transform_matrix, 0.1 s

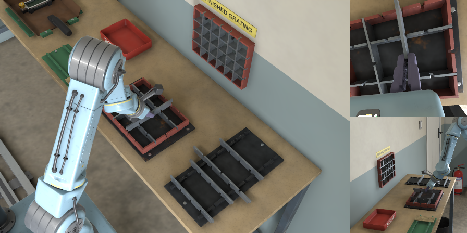R 489 188 58, 57 0 -82, 0 -100 0, 5. Base. Camera -5 -535 1145, 40 48 -78, 77 -64 0
matrix: 0.819 0.002 0.574 0.489 0.003 -1.000 -0.001 0.188 0.574 0.002 -0.819 0.058; gripper: 0.005
base: 0.000 0.000 0.000

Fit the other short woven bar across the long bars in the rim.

matrix: 0.819 0.002 0.574 0.489 0.003 -1.000 -0.001 0.188 0.574 0.002 -0.819 0.057; gripper: 0.000
